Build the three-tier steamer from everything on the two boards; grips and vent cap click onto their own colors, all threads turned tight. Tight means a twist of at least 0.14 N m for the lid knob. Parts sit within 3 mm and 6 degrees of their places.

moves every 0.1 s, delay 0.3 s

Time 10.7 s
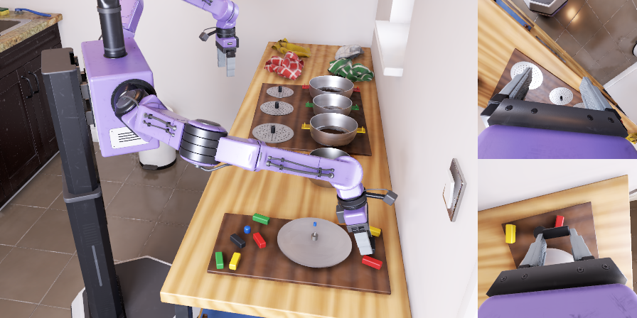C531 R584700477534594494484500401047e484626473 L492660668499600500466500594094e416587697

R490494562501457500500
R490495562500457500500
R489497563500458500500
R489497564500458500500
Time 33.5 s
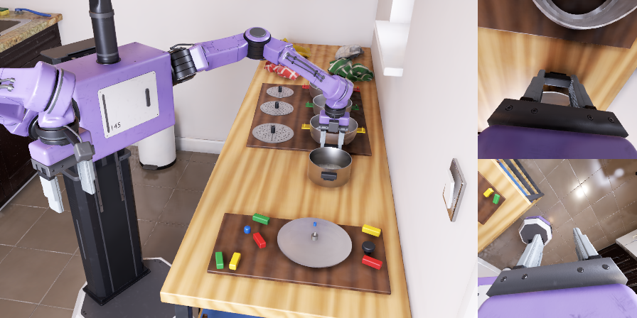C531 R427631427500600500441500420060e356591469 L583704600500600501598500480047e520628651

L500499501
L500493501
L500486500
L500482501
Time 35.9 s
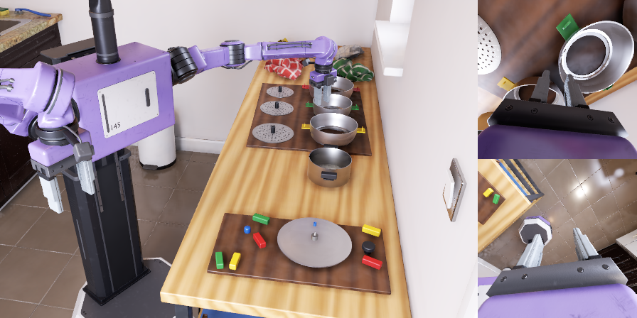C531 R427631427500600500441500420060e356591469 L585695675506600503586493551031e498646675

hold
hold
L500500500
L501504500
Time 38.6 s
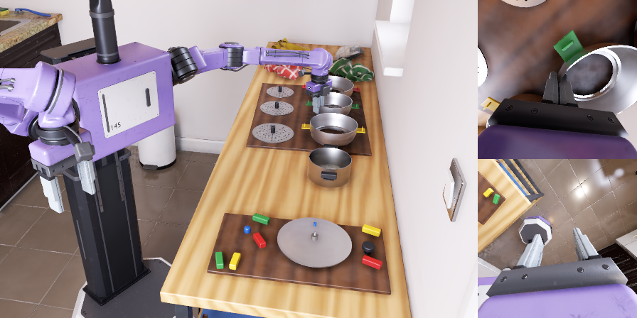C531 R427631427500600500441500420060e356591469 L584705679505600503585495553007e497647675

L511446464500523500500
L513452455500526500500
L513460448500529500500
L512467443500530499500
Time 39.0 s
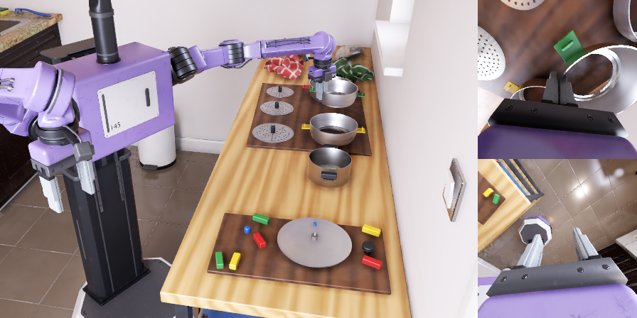C531 R427631427500600500441500420060e356591469 L586686673506600502593494535007e499643674

L511474440500532499500
L509479437500533499500
L507485436500534499500
L504489434500534499500
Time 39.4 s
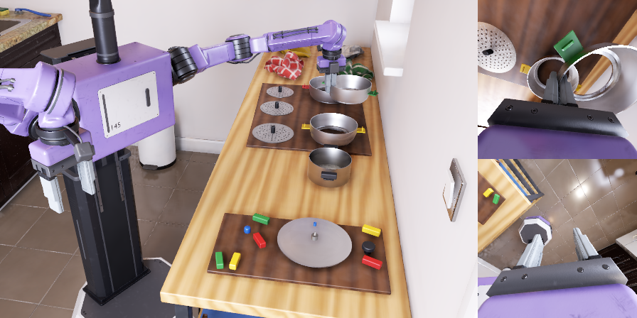C531 R427631427500600500441500420060e356591469 L590675654505600500600495500007e506637669

L499494434500533499500
L494498434499533499500
L488503435499532499500
L483507437499531499500
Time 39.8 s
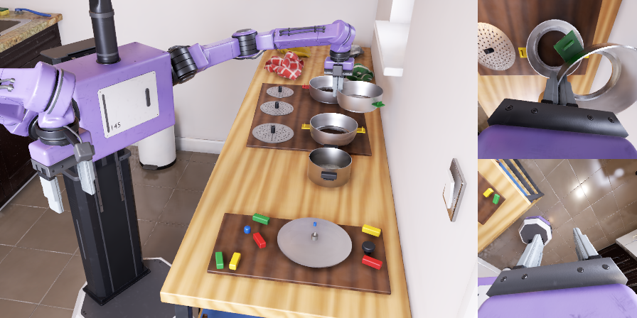C531 R427631427500600500441500420060e356591469 L592671634505600498594495465007e510632664

L475511441499528500500
L469514446499526500500
L464517454499522500500
L462518462499518499500
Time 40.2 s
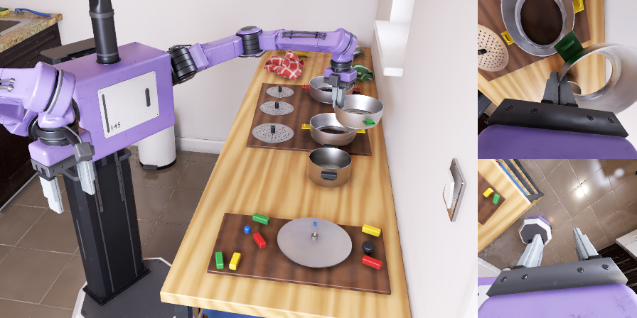C531 R427631427500600500441500420060e356591469 L587673612504600496573495432007e514629659

L466515473499513499500
L473511483499508500500
L484506492499504500500
hold
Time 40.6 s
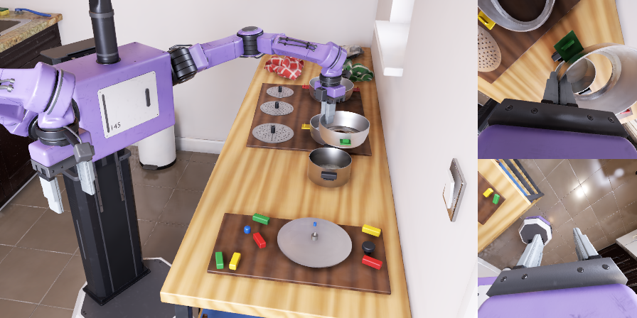C531 R427631427500600500441500420060e356591469 L574679596503600496552495415007e514629659

hold
hold
hold
L499506500499499499500
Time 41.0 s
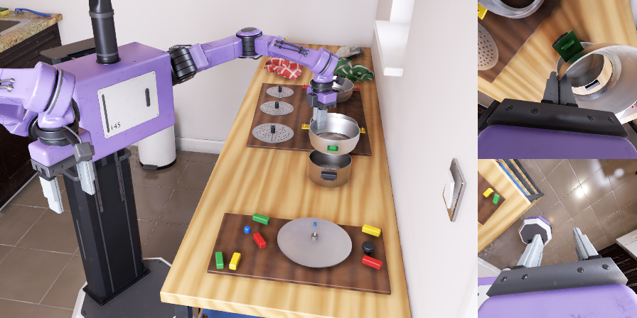C531 R427631427500600500441500420060e356591469 L570681594502600496549495413007e514630660

L498515501
L497524501
L498527501499500499500
L499525501
L500521500
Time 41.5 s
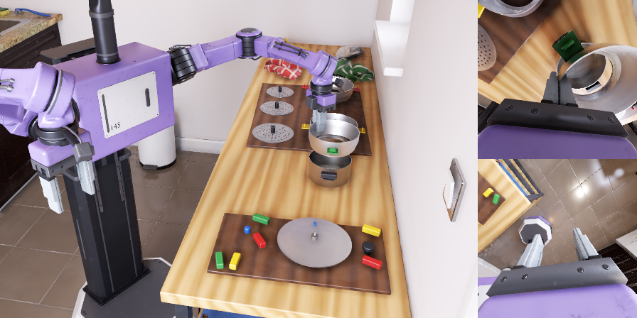C531 R427631427500600500441500420060e356591469 L570684594502600495550495413007e514631660

L499516500
L500511500
hold
L500502500
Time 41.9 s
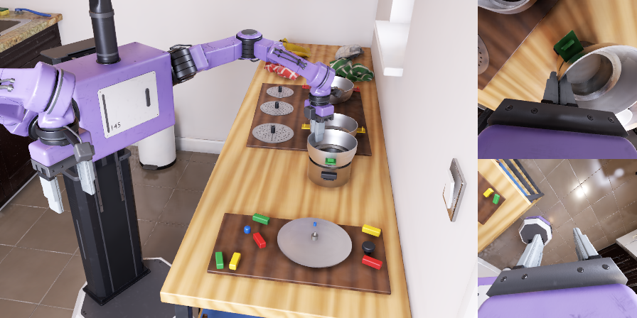C531 R427631427500600500441500420060e356591469 L569693594503600495549494413007e513632661

hold
hold
L499500500500500500518
hold
hold
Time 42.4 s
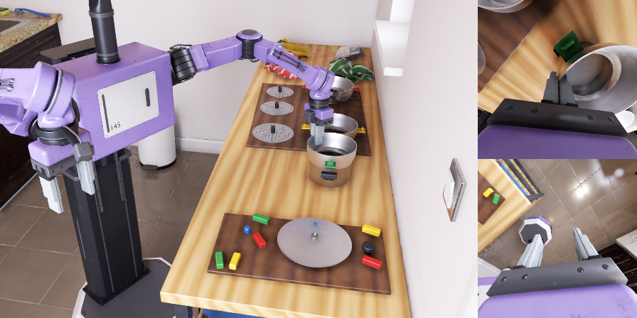C531 R427631427500600500441500420060e356591469 L569695594503600495549494413007e513632661

L500500500
L500499500
L500492500
L500481501
L499463503500499499500
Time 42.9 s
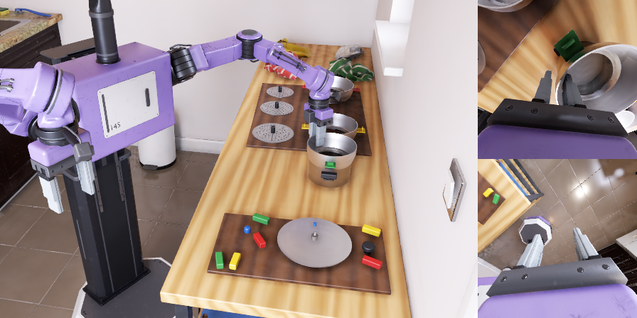C531 R427631427500600500441500420060e356591469 L569695594503600495549494413025e513632661

L498449505501499499500
L497439513501498499500
L497438523502497498509
L498446539502496498500
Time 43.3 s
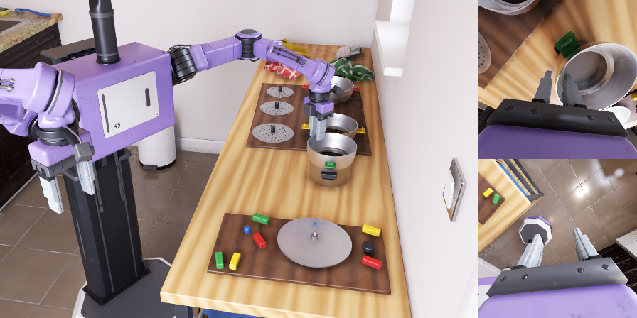C531 R427631427500600500441500420060e356591469 L569688595504600495550494414025e513632661

L498458553503495497500
L498475565504494497500
L497488570504494497500
L497500573504494497500
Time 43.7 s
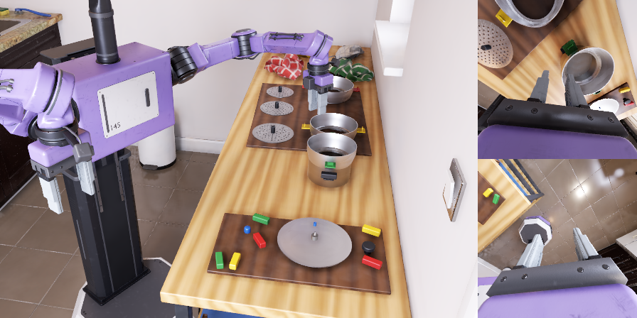C531 R427631427500600500441500420060e356591469 L568666606507600497553494416034e509634666

L497508573505493497500
L497514573505493496500
L496519572505493496500e468528515
L495522571505492496500e466525514
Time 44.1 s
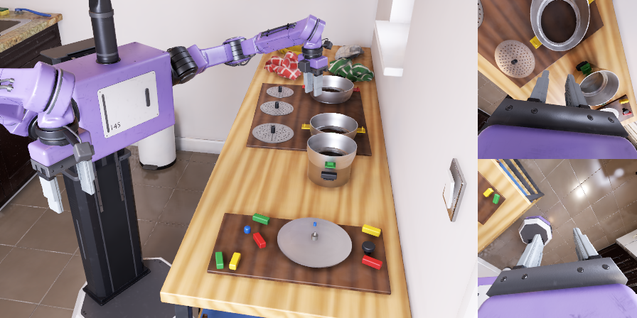C531 R427631427500600500441500420060e356591469 L568664627511599501558494419034e502642672

L494523571506492496500e466520513
L494524571506492496500e468522509
L493525570506492496500e472526504
L493527570506492496500e476531498
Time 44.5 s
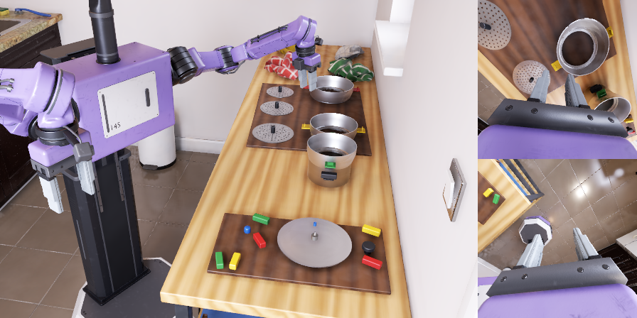C531 R427631427500600500441500420060e356591469 L567670651515599506565495424034e491652678

L492528569506492497500e479533494
L491529569506492497500
L490529568506493497500
L489529568506493497500
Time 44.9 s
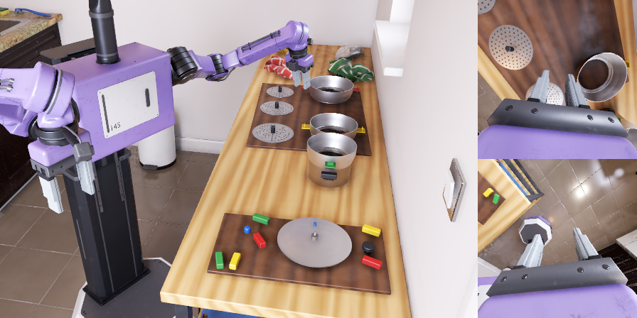C531 R427631427500600500441500420060e356591469 L565678675519597514571496430034e481661680

L488528568506493497500e488520492
L486528568506493497500e489515494
L485527568506494497500e489510496
L482526567506494498500e490505499
